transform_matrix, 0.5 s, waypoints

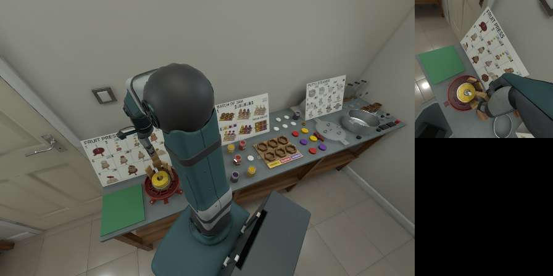R 413 -61 344, -53 13 -84, 81 -20 -55, 0, tips 19 52 118, 23 53 77, 5 53 80. Base. Head -53 49. Camera -13 111 902, 40 -53 -75, -80 -60 0
matrix: 0.238 0.814 -0.530 0.413 0.971 -0.199 0.131 -0.061 0.002 -0.546 -0.838 0.344; gripper: 0.000; thumb: 0.019 0.052 0.118; index: 0.023 0.053 0.077; middle: 0.005 0.053 0.080
base: 0.000 0.000 0.000
head: -0.926 0.853

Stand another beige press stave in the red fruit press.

matrix: -0.757 0.567 -0.325 0.432 0.650 0.605 -0.460 -0.019 -0.064 -0.559 -0.826 0.302; thumb: 0.020 0.060 0.113; index: 0.023 0.052 0.077
head: -0.925 0.853
